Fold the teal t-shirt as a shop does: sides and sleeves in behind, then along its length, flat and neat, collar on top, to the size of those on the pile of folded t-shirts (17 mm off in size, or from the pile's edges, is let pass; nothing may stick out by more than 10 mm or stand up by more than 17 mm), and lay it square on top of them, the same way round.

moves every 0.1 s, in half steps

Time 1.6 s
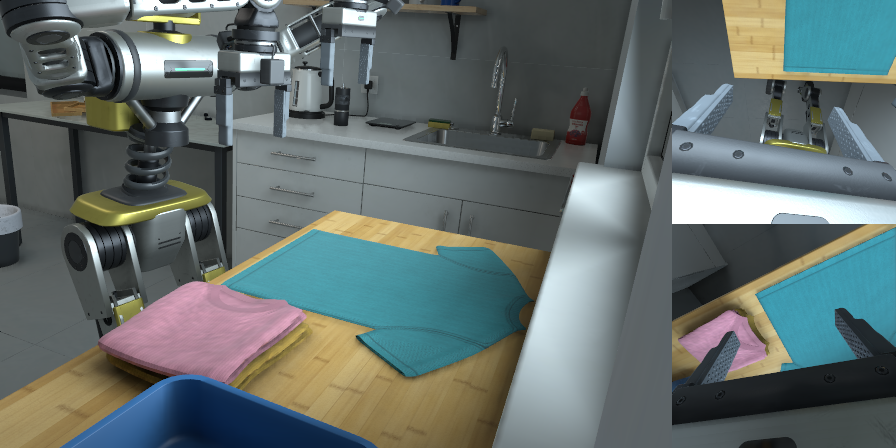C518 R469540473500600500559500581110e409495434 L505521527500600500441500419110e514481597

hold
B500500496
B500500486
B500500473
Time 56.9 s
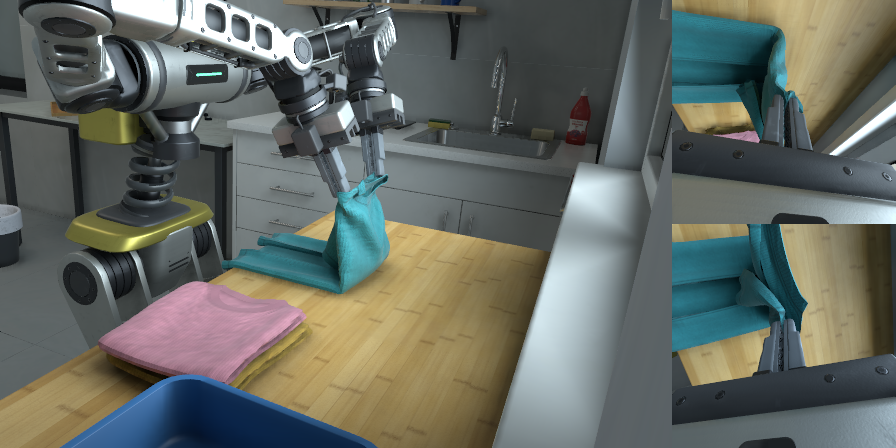C518 R504556461542590515585467460002e432491401 L519556492516590459585467460004e521494585

R489500504 L489500504
L497500500
hold
hold
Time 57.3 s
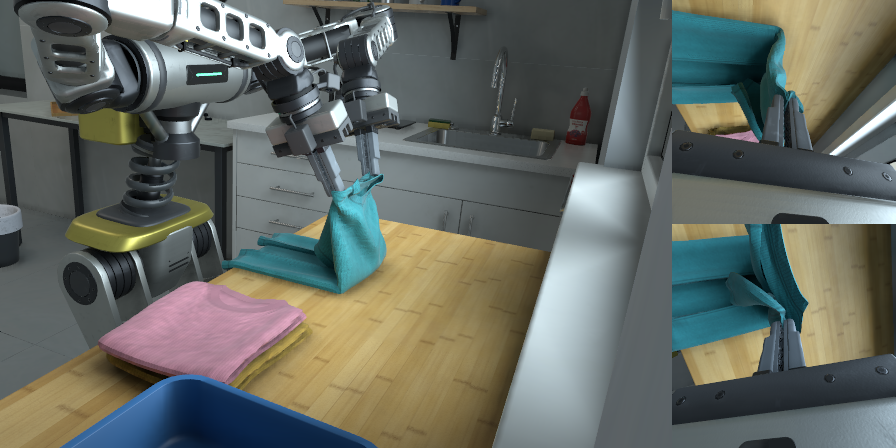C518 R502556461542589514585466460002e432491401 L517556493516590459585466460004e521493586

L500500500498500499500
hold
hold
hold
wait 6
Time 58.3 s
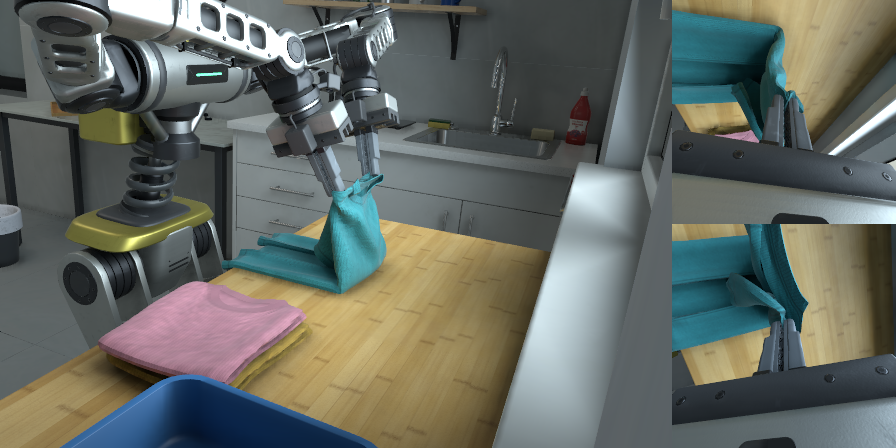C518 R502556461542589514585466460002e432491401 L517556493516589458585466460004e521494586

hold
hold
R499500502497500495500 L499500502498500496500
R496502502495500491500 L496502502496500489500
R493502502494500485500e492492501 L495502503494500485500
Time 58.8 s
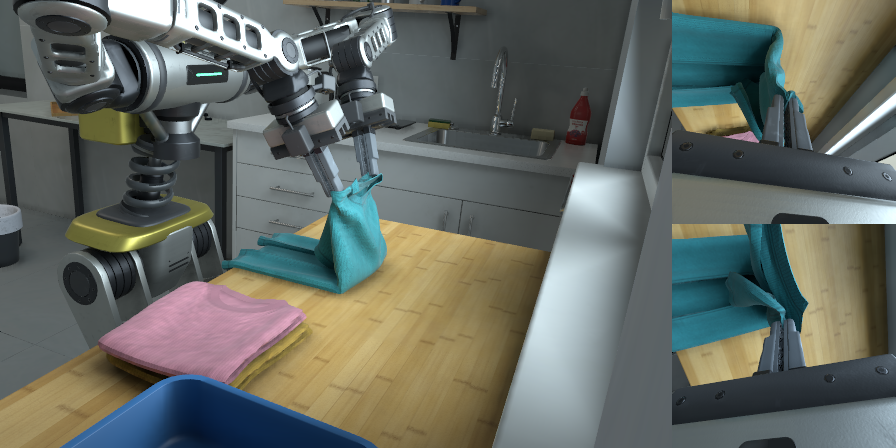C518 R502556462547588512583461461002e431491401 L517556493521587456583461461004e521493586

R493502502492500481500 L492502504491500482500
R492502504489500481500 L492502504491500480500
R492502504491500482500 L492502504492500481500
R495502503494500485500 L495502503493500487500
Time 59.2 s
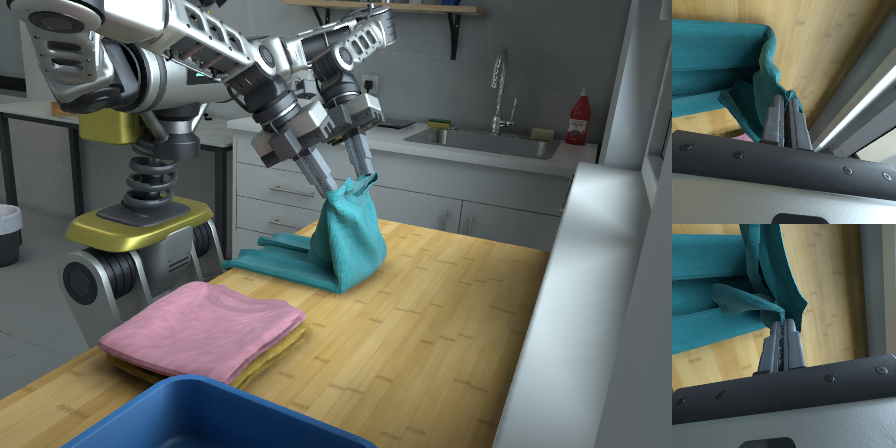C518 R500556463558581507577447464002e430490401 L515556494532581451577447464004e521494587

R496502502496500489500 L496502502495500491500
hold
R500500500498500499500
hold
hold
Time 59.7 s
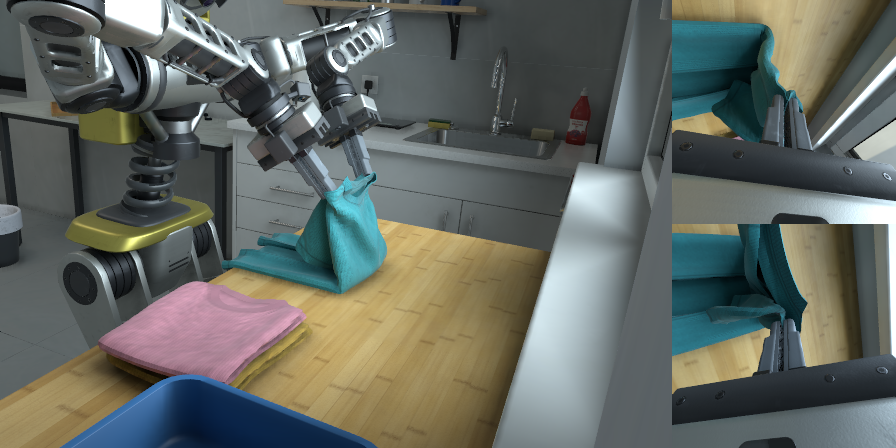C518 R500557463561579505575444465002e431491401 L515557494535579449575444465004e521494587

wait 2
R501498498 B499500500
R504500498 L504498498 B498500500
R504500498 L505498497 B497500500
R505500497 L507500498 B496500500
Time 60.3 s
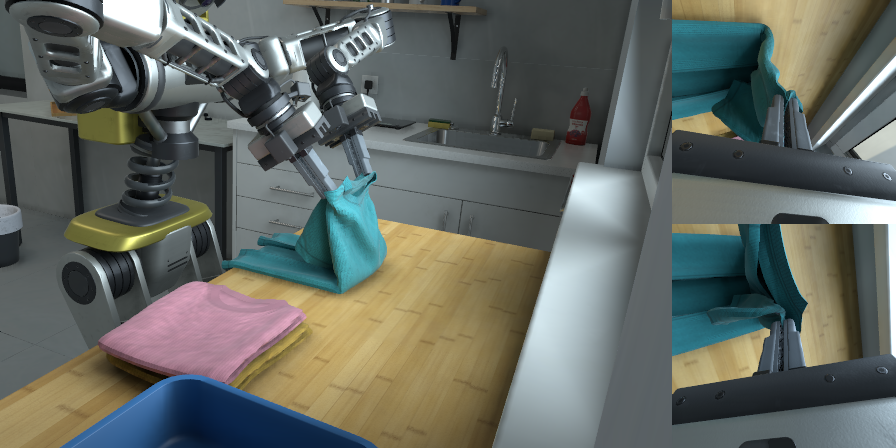C518 R500557463561579506575444465002e430491401 L515556494535579450575444465004e520494587

R508500496 L508500496 B496500500
R509500495 L509500495 B495500500
R511500496 L511500496e497494495 B494500500
R512500494 L511500496 B493500500
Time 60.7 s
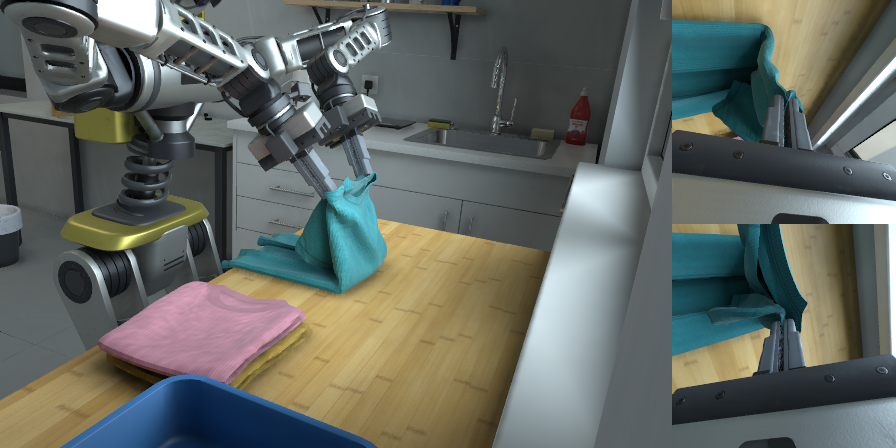C518 R500557463561579505575444465002e428492402 L515557494535579450575445465004e518494588

R512498494 L512500494 B492500500
R513500493 L516500493 B492500500
R516500493 L516500493 B491500500
R518500491 L518500491 B491500500
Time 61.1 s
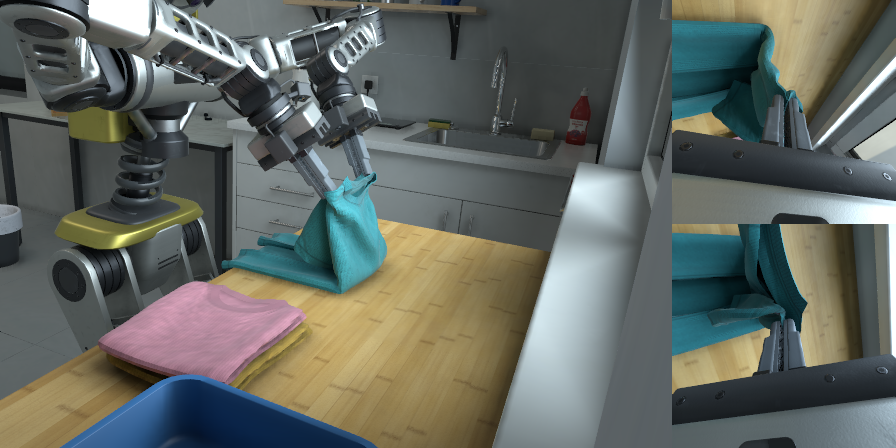C518 R500557463561579506575444465002e426492404 L515557494535579450575445465004e515494589

R518498491 L519500492 B490500500
R520500491e505494504 L520500491 B489500500
R523500490 L520500491 B488500500
R522498489 L520498491 B488500500
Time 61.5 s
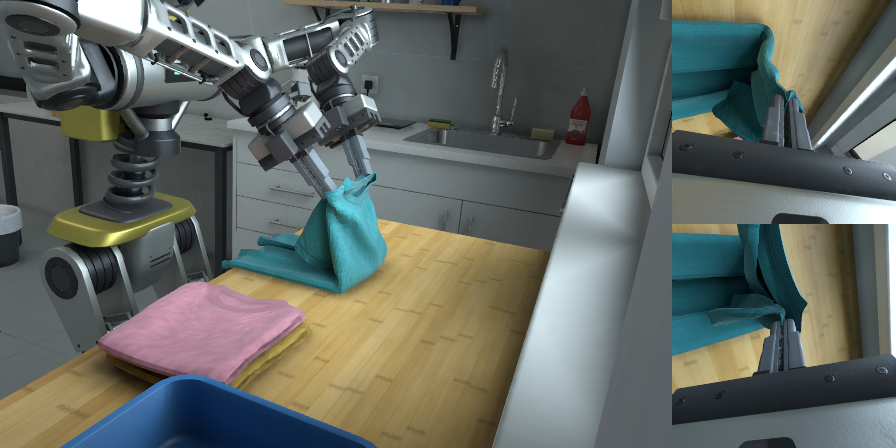C518 R500557463561579505575444465002e423492406 L515557494535579450575445465004e511495590

R522500489 L523498490 B487500500
R524500489 L524500489 B487500500
R524498489 L524500489 B486500500
R526498487 L527500488 B486500500
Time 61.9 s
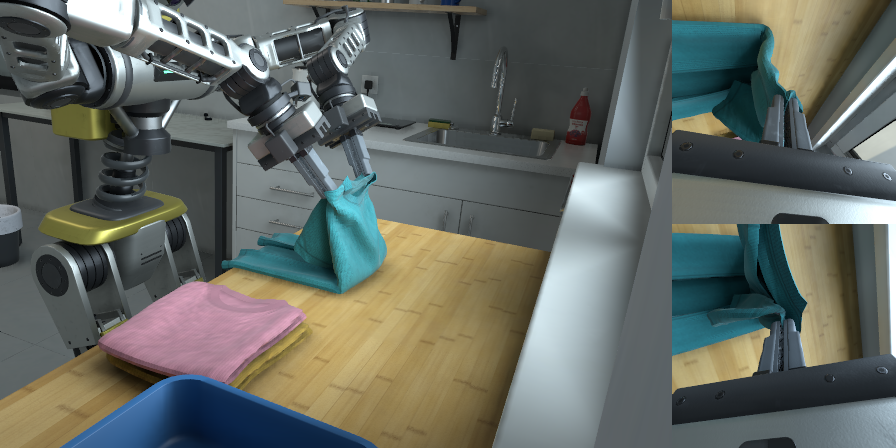C518 R500556463561579505575444465002e419492409 L515557494535579450575445465004e507496591

R526500487 L527500488 B485500500
R527500488 L528500487e502496488 B485500500
R528500487 L528498487 B484500500
R528500487 L528498487 B484500500
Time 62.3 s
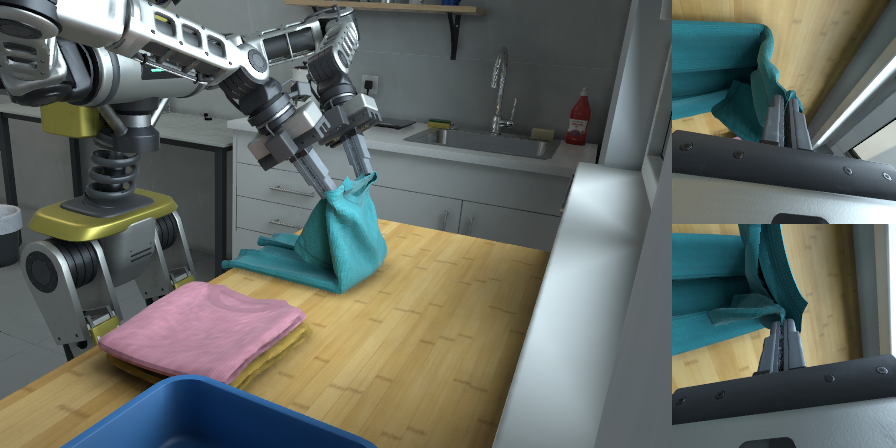C518 R500557463561579506575444465002e415493413 L515556494534579450575445465004e501495592

R528500487 L528500487 B484500500
R530500485 L530500485 B484500500
R531500484e514498508 L530500485 B484500500
R530498485 L530500485 B483500500
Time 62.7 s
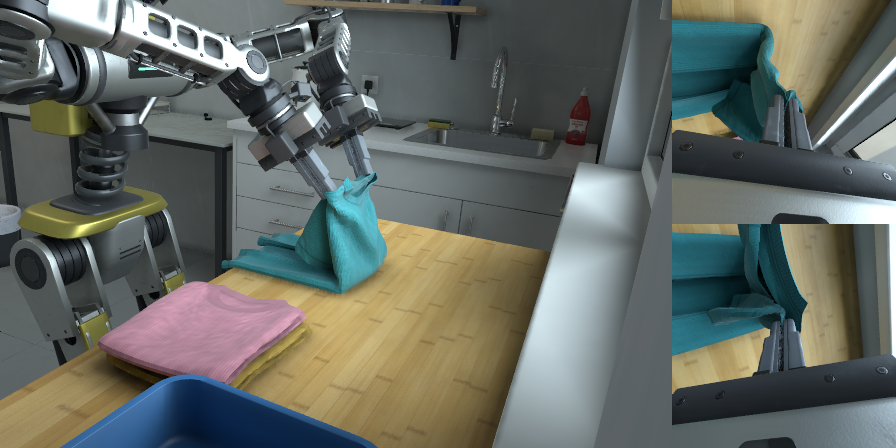C518 R500557463561579506575444465002e412493417 L515557494535579450575445465004e495496592

R530498485 L530500488 B483500500
R530500485 L531498487 B483500500
R532500485 L532498485 B483500500
R532500485 L530500485 B483500500
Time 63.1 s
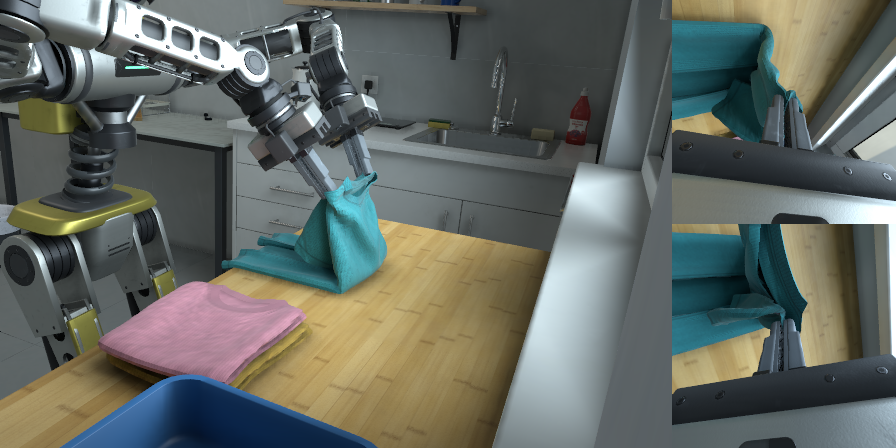C518 R500557463561579506575444465002e408494422 L515556494534579450575445465004e489498592

R530498485 L528500487 B483500500
R530500485 L531500487e502502481 B483500500
R531500487 L531500487e501498480 B483500500
R531500487 L531500487e502502481 B483500500
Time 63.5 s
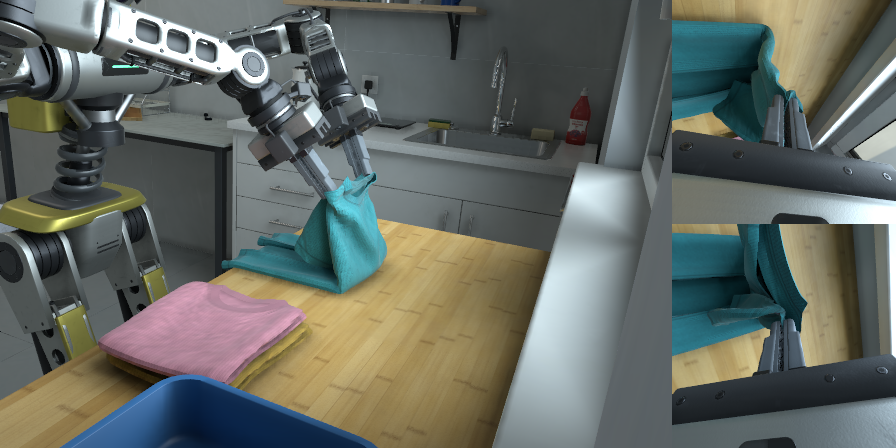C518 R500557463561579506575444465002e405496427 L515557494535579450575445465004e483498591

R530498485 L531498487 B483500500
R530500485 L530500485 B483500500
R530500485 L528502487 B484500500
R528500487 L528500487 B484500500
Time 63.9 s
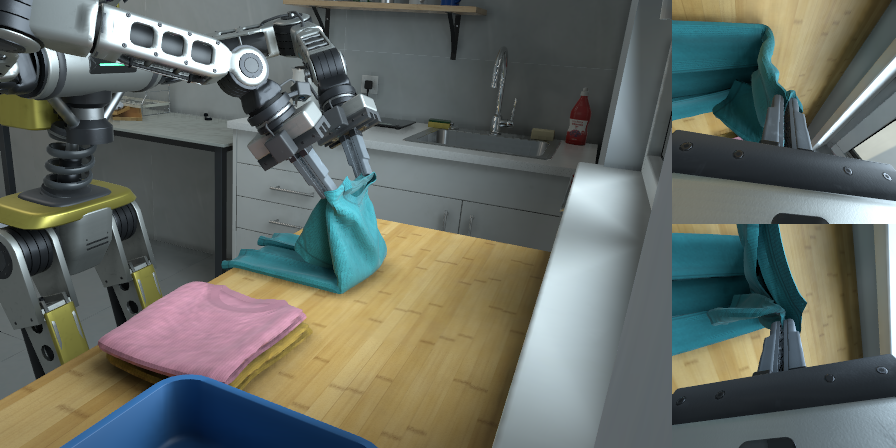C518 R500556463561579506575444465002e402498431 L515557494535579450575445465004e477500590

R527500488 L528498487 B484500500
R526498487 L527500488 B485500500
R526500487 L527500488 B486500500
R527502486 L528500487 B486500500
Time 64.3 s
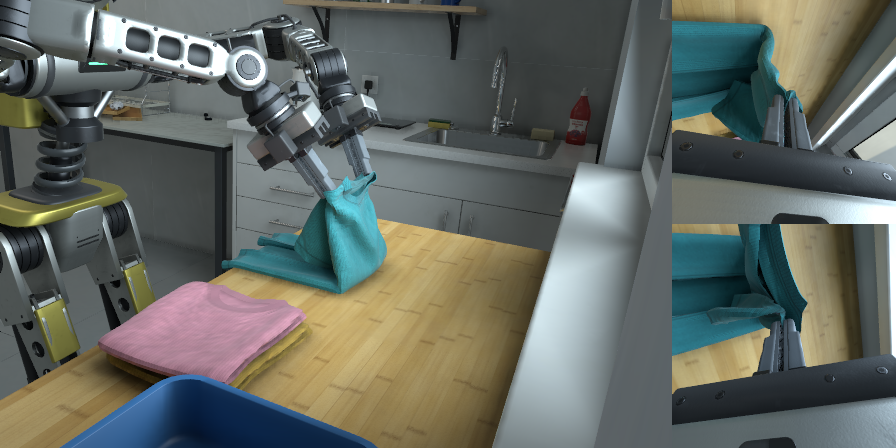C518 R500557463561579506575444465002e399500436 L515557494534579450575445465004e471503589

R526500487 L526500487 B486500500
R524498489 L523498490500498497500 B486500500
R524498489 L523500490 B487500500
R522500489 L522500489 B488500500
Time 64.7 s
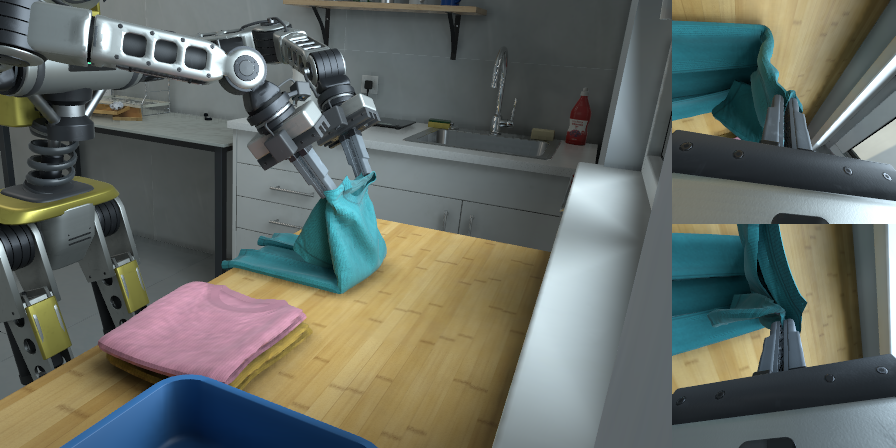C518 R500556463561579506575444465002e397503441 L515557494535579450575444465004e466505587

R520500491 L522500489 B488500500
R520500491 L520500491 B488500500
R519500492 L519500492 B489500500
R518500491 L519500492 B490500500
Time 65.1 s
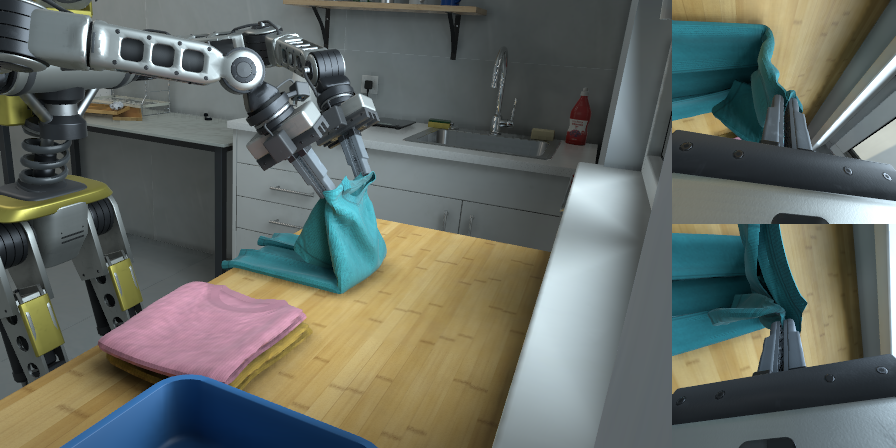C518 R499557463561579506575444465002e395505446 L515557494536579450575444465004e461507585

R518500491 L518500491 B491500500
R516500493 L513500493 B492500500
R513500493 L514500496 B493500500
R512500494 L514500496 B493500500
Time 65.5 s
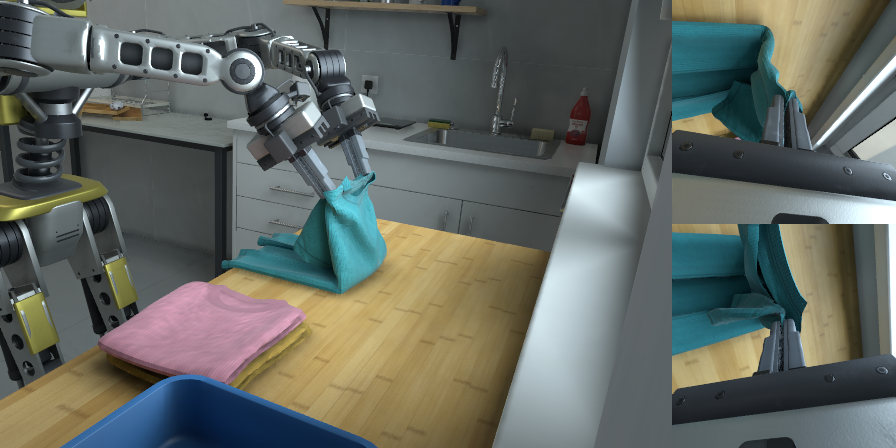C518 R500557463561579506575444465002e395507450 L515557494536579450575444465004e457508583

R511500496 L512500494 B494500500
R509498495 L509498495 B494500500
R509500495 L509500495 B495500500
R507500498 L507500498 B496500500
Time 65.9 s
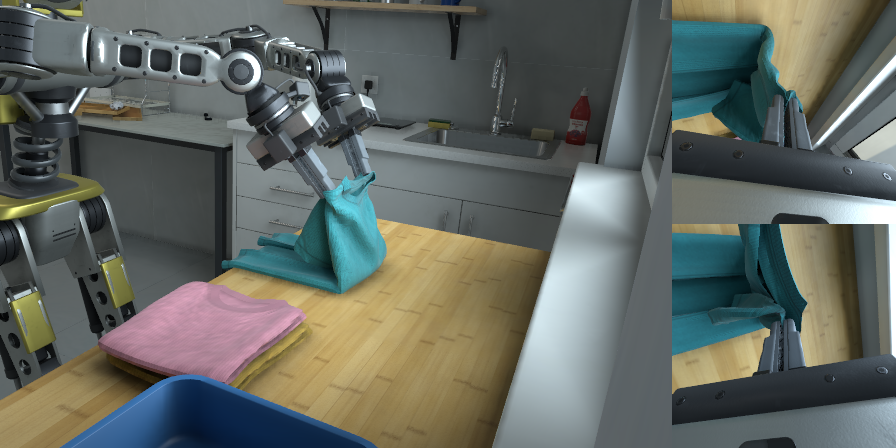C518 R499557463561579506575444465002e394508453 L514557494536579450575444465004e454510581

R505500497 L504500498 B497500500
L504500498
R501500498 B499500500
R503500500 L503500500
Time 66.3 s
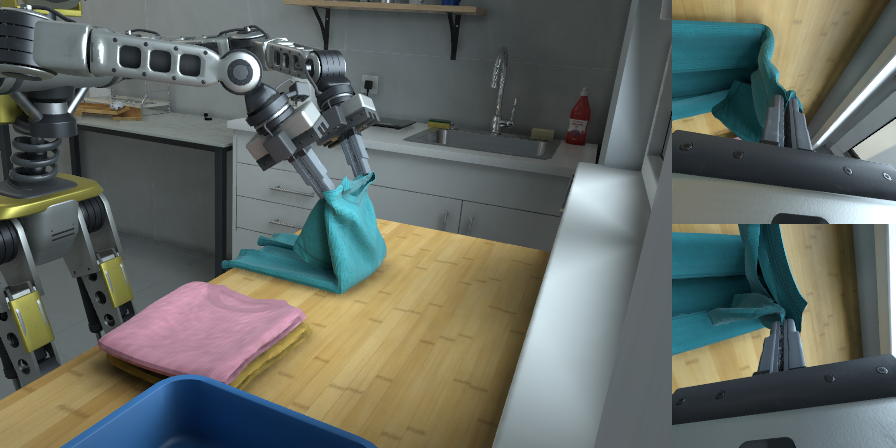C518 R499557463561579506575444465002e394508454 L514557494536579450575444465004e453510581

hold
hold
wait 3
R500498500e500504500 L500498500e500504500
Re499508502 Le498508499
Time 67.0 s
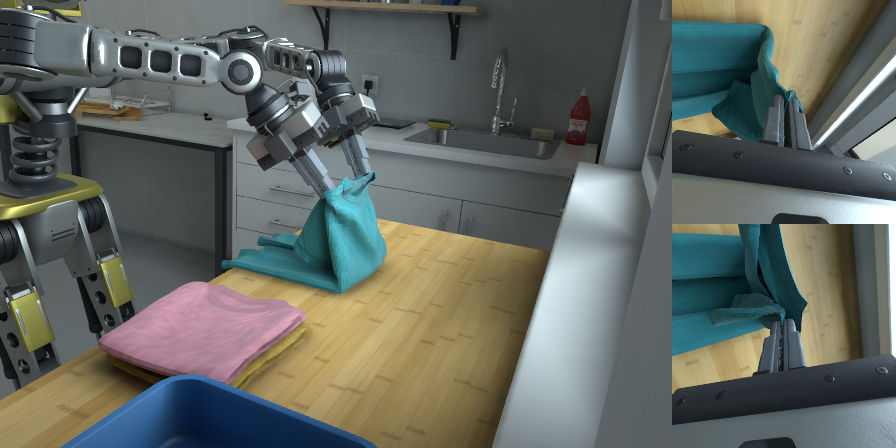C518 R499557463561579506575444465002e394509454 L515556494536579450575444465004e453510581

hold
Re499514502 Le498512499
Re500520503 Le497520497
Re499522504 Le497524497
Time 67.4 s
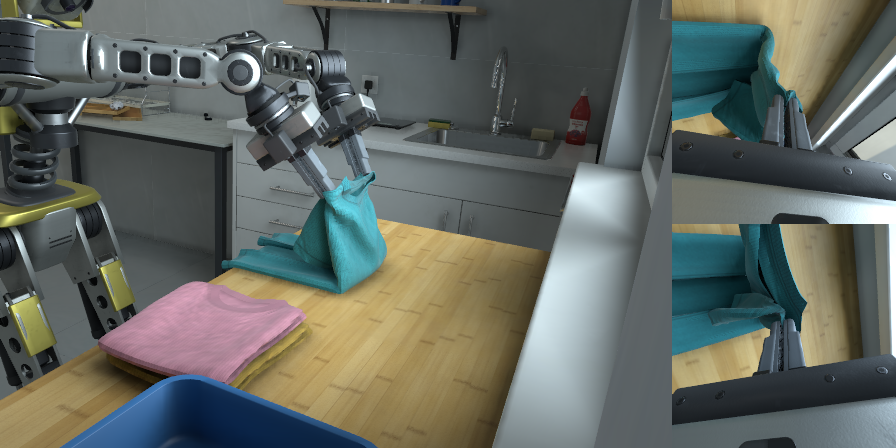C518 R499557463561579506575444465002e394512455 L515557494536579450575444465004e453514580

Re501520506 Le495520496
Re501522506 Le495520496
Re501524506 Le495524493
Re501524508 Le495524493
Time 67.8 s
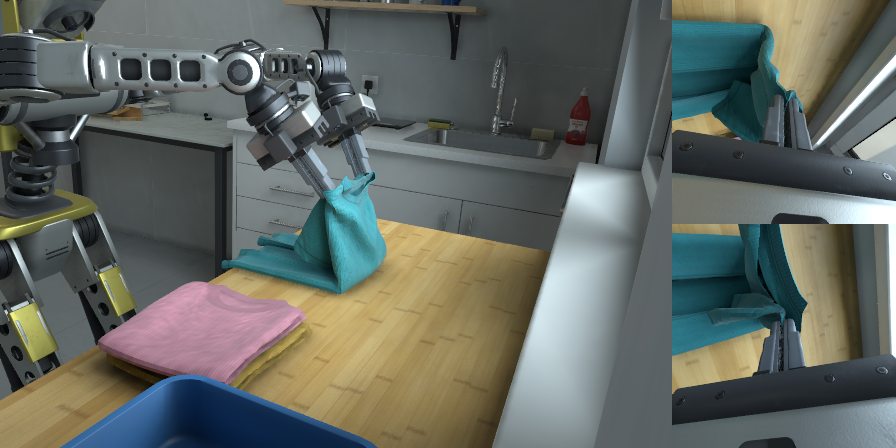C518 R499556463561579506575444465002e394517456 L515556494536579450575444465004e452518579

Re501522508 Le493522492
Re501520508 Le495520493
Re502518507 Le495518493
R500500500e502516507 Le495516493
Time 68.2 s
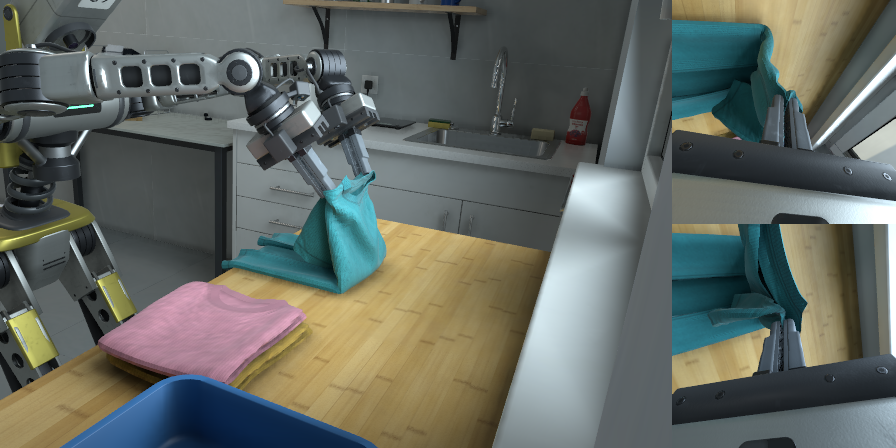C518 R499556463561579506575444465002e394522458 L515556494536579450575444465004e450523578

R500502500e499512504 L500502500
Re500510503
hold
hold
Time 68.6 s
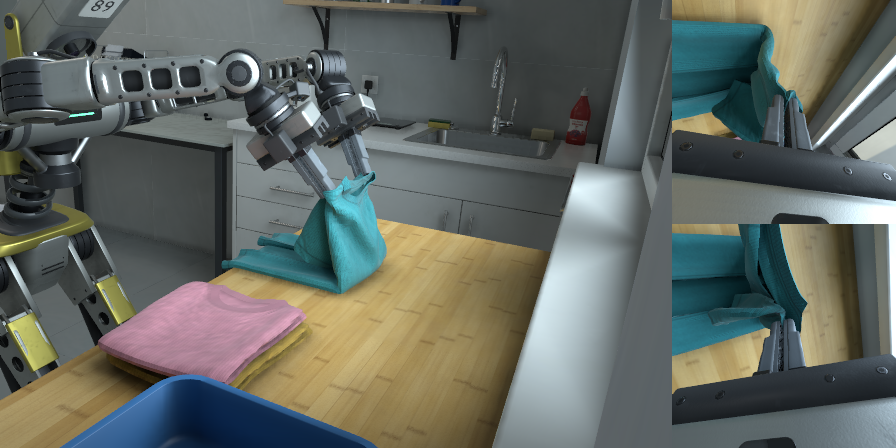C518 R499557463561579506575444465002e394524459 L515556494536579450575444465004e450525577

hold
hold
hold
hold
R498504506498500499500 L499506507498500499500
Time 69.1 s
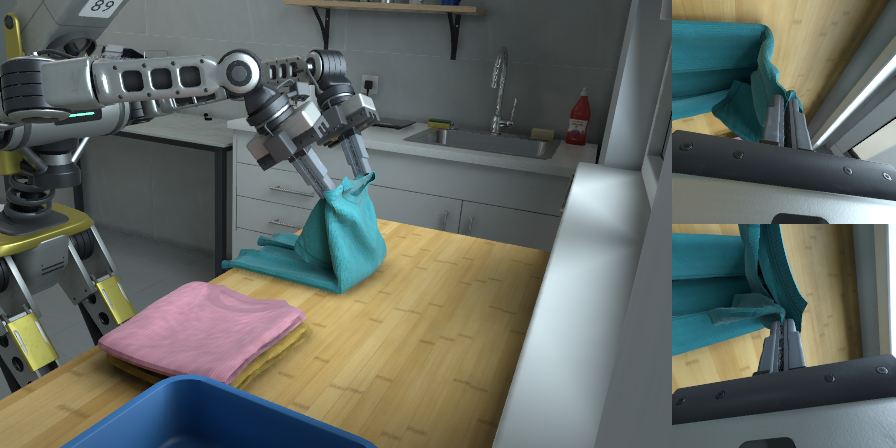C518 R499557463561579505575444465002e394524459 L514556494536579450575444465004e450525577

R494510513498500496500 L496510515498500496500
R488514521498500493500 L491514524497500495500
R483516525498500493500 L486518524497500495500
R480520525497500495500 L483520525498502493500
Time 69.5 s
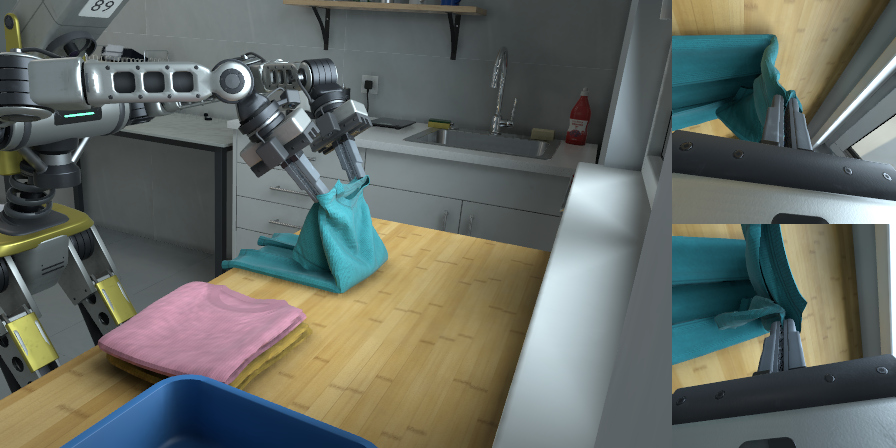C518 R496560468565576504573440466002e390523454 L512560499539576448573440466004e452525587

R481522523498500493500 L484522523498502493500
R480520522498500493500 L482522522498500493500
R478520521496500492500 L481520521496500492500
R477520520496500492500 L479520519496500492500
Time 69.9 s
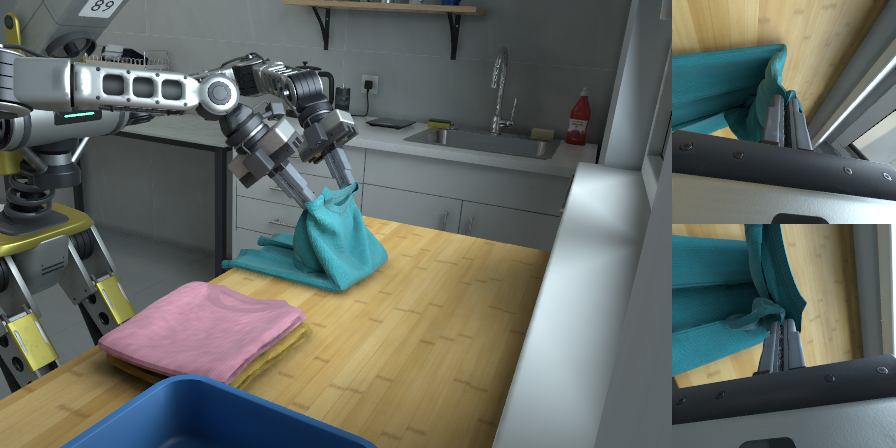C518 R492565473569572502569435468002e386521450 L508565504543572446569435468004e453525598

R477522520498500493500 L479520519495500493500
R476522517497500495500 L477522515497500495500
R474522513495500493500 L476524511498500493500
R473522509496500492500 L474524507498500493500
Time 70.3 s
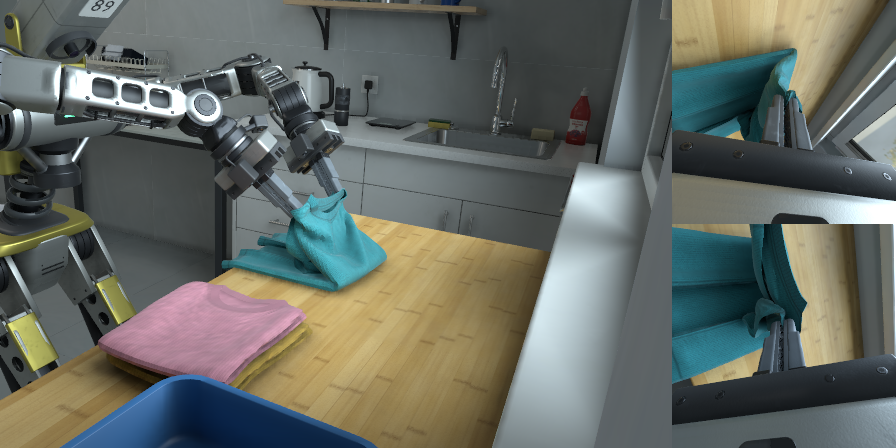C518 R486569476573568500565430470002e382520447 L503570507547569444565431469004e453525605

R473522504498500493500 L473522504497500495500
R479518501498500496500e489498491 L480516502497500495500
R486512502e491496495 L487512500
R493506499498500499500 L493508499
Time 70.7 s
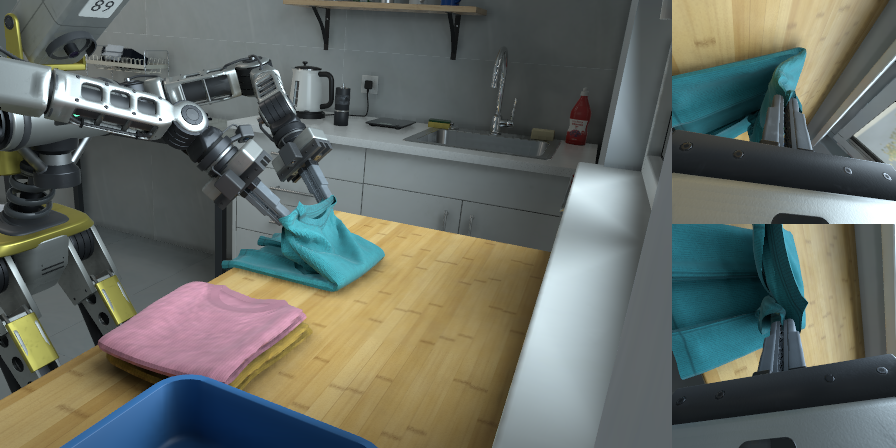C518 R482573477575566499563428470002e379520444 L499573507549566443563428471004e453525607

hold
hold
hold
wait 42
R496504499 L494504501500500497500
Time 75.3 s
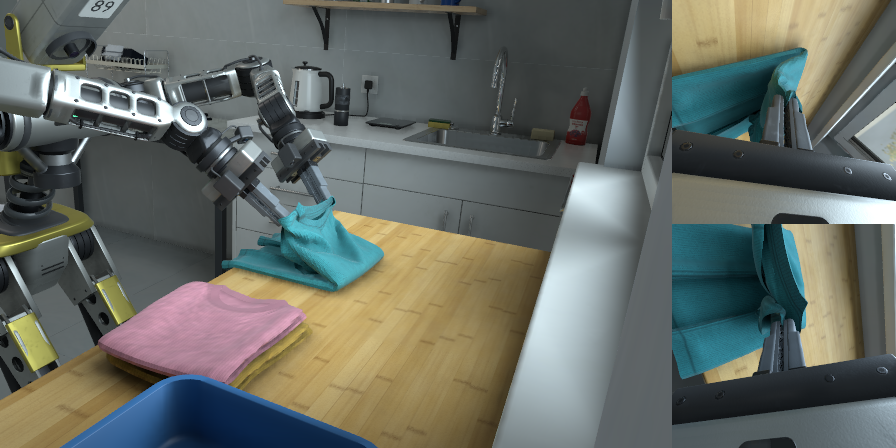C518 R482573476575566499563428471002e379520444 L499573507549566443563428470004e453526607

R491508498500500497500 L490508500498500496500e499494502
R487512497498500496500 L487512500498500496500e500500503
R483516496497500495500 L483512499498500496500e501504506
R481518498497500495500 L482516501498500496500
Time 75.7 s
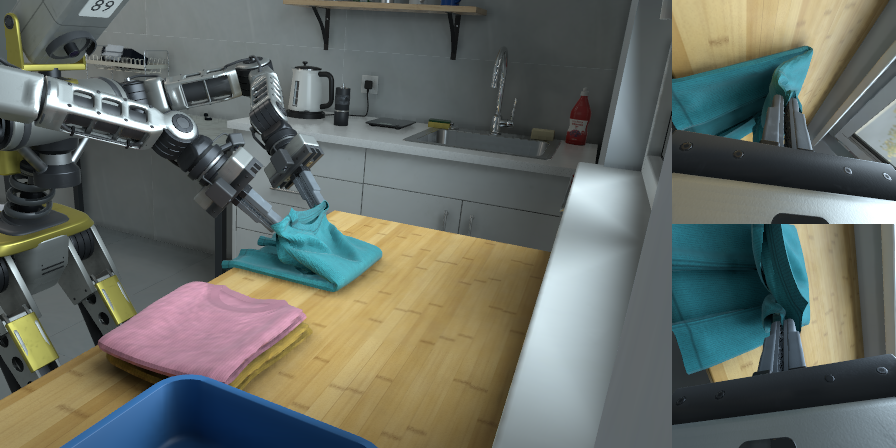C518 R479576476577564498561426472002e377521442 L495576507551564442561426471004e453526608

R483516499497500495500 L480518499497500495500
R483516499497502495500 L480518502497500495500
R483518502499500494500 L480516502498500493500
R483518502499500494500 L482516501498500493500
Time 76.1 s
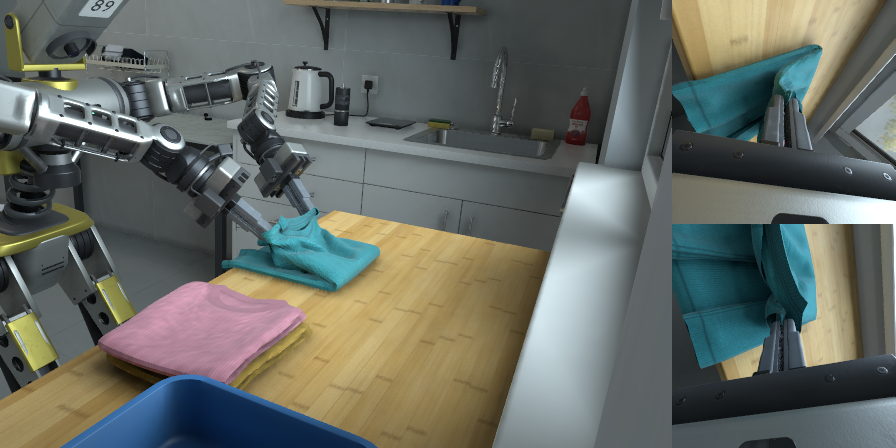C518 R475580476580560497558423473002e375524439 L491580507554560441557423473004e454529609

R484516500497500495500 L483518502497500495500
R483516502497500495500 L483518505497500495500
R485516503498500493500 L483516505498500493500
R488514503 L486512502
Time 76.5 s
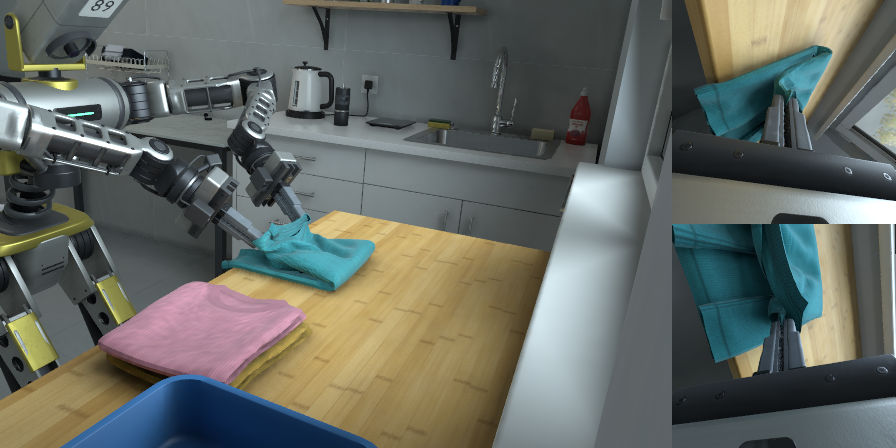C518 R472583477582557496554420474002e373529437 L487583508556557440554420474004e454533611

R493508499498500496500 L492510501498500496500
R497504500
hold
hold
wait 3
